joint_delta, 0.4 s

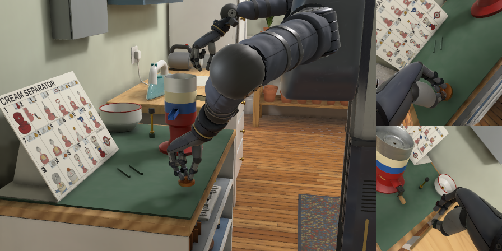R joints 48 105 -52 120 101 -45 -7, 426 -413 249, 0 0 -100, 92 40 0, 15, tips 15 32 124, 24 62 126, 6 61 125, -10 40 66, -22 39 60. L joints 78 66 -122 138 12 -53 80, 374 195 59, 0 0 -100, -93 37 0, 4, tips 15 -35 124, 24 -54 126, 6 -55 125, -10 -41 57, -21 -41 52. Torso joints 709. Base. Camera 156 1319 517, 18 -95 -27, -98 -19 0

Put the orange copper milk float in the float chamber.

R500501499501500501500500t500501500i500500500m500500500r500500500l501500500 L591354567535661366543496t502488496i498507498m500504498r500498499l500500500 B500500500
